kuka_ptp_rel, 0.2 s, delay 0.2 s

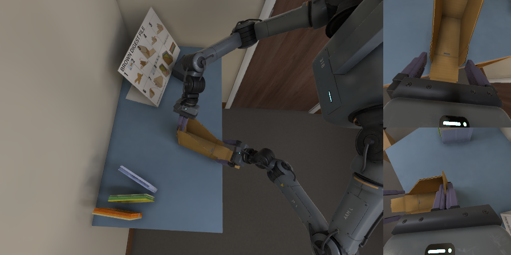R joints 53 12 -55 74 -62 -25 -127, 573 84 992, 23 57 -79, 93 -36 0, 6. L joints 11 54 -78 120 32 -40 -141, 370 148 874, 71 -28 -64, -37 -93 0, 94. Torso joints 518. Base. Camera 529 421 1828, 0 -38 -93, -100 -5 2

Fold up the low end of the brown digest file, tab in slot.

R: GRIP(0.0)
L: PTP_REL {A1 -0.10, A2 -0.72, A3 -0.12, A4 -1.51, A5 -0.08, A6 0.83, A7 0.27}
L: GRIP(89.7)
